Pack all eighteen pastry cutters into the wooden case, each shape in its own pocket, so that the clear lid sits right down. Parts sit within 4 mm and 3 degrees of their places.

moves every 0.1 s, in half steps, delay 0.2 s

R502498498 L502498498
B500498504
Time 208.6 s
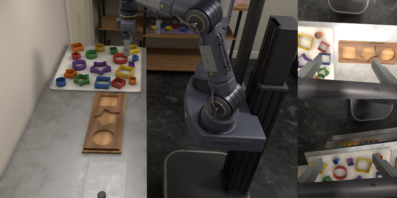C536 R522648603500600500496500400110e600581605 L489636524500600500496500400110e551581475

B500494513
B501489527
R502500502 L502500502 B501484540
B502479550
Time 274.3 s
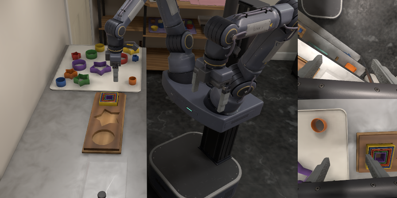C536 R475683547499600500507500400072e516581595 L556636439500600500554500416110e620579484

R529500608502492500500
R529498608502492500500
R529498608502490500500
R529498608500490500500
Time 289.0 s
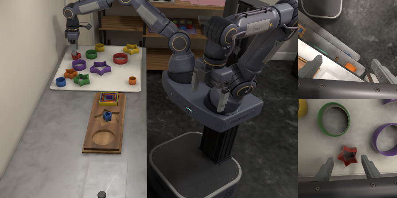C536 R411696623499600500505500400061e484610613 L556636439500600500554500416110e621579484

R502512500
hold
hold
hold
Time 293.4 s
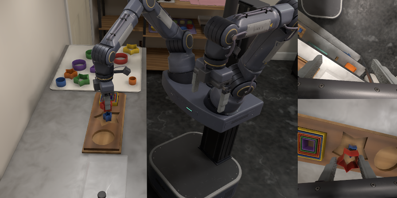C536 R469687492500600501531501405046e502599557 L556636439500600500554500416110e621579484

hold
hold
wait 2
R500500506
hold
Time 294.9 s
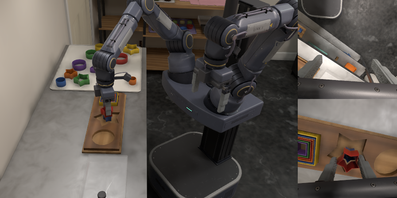C536 R469692491500600500531500405046e501601555 L556636439500600500554500416110e621579484

R500520502
R500514502
R502510502
hold
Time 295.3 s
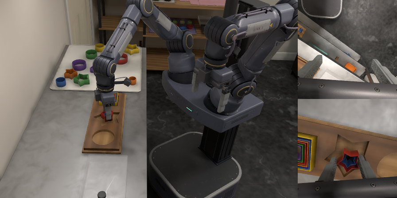C536 R469698491500600500531500405046e500603554 L556636439500600500554500416110e621579484

hold
R500500502500500500510
R500500502500500500509
hold
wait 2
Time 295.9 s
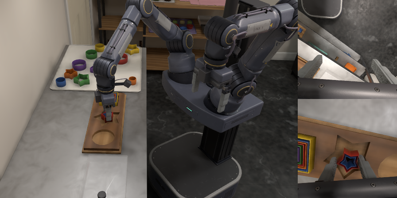C536 R469699491500600500531500405046e499603553 L556636439500600500554500416110e621579484

hold
R502498502
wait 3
R500482502
R500462504
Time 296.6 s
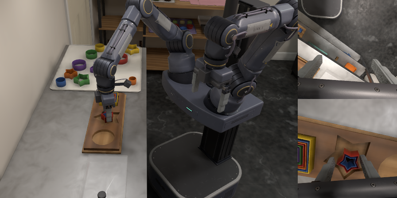C536 R469699491500600500530500405055e499603553 L556636439500600500554500416110e621579484

R495444512500504500500
R486436527500506500500e504478534
R468444552500510500500e497476548
R453460577500512500518e492478556
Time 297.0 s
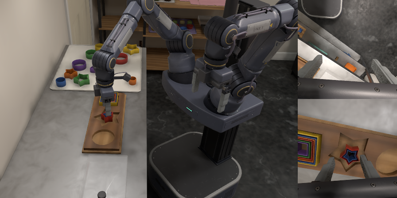C536 R468690493500600500529500404055e501600556 L556636439500600500554500416110e621579484

R444478588500514500500
R444490590500516500500
R443496592500518500500
R446498590500518500500
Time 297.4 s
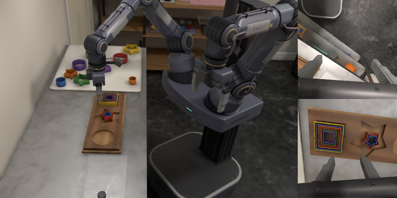C536 R458683509500600500520500402055e500596567 L556636439500600500554500416110e621579484

R444498590502518500500
R444498588502520500500
R444500590500520500500
R444498590500520500500
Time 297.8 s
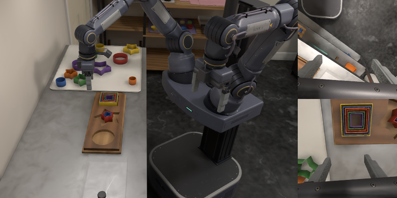C536 R446683528500600500506500400073e498594578 L556636439500600500554500416110e621579484

R444498590500520502500
R444500590500520502500
R444498590500518500500
R444500590500518500500
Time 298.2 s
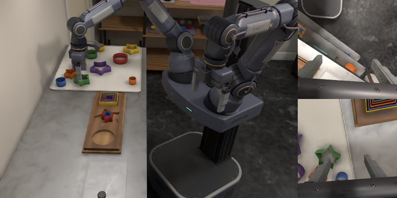C536 R433683547500600500491500400073e495595585 L556636439500600500554500416110e621579484

R444508588500516500500
R448520585500514500500
R457534569500510500500
R468542552502508502500
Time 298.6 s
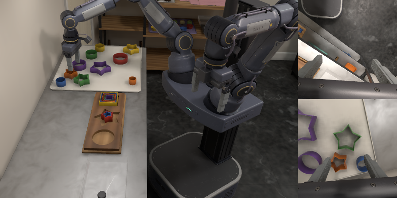C536 R420684566500600500478500402073e491598591 L556636439500600500554500416110e621579484

R484542529502506502500
R495532512500504502500
R500516504
hold
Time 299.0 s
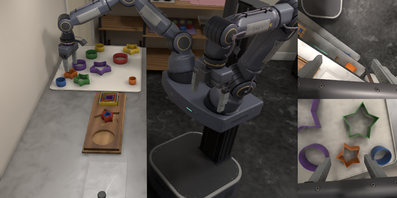C536 R415693576500600500473500404073e485604593 L556636439500600500554500416110e621579484

R502498500500500500500
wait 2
R498500500
R494504502500498500500
R496506502
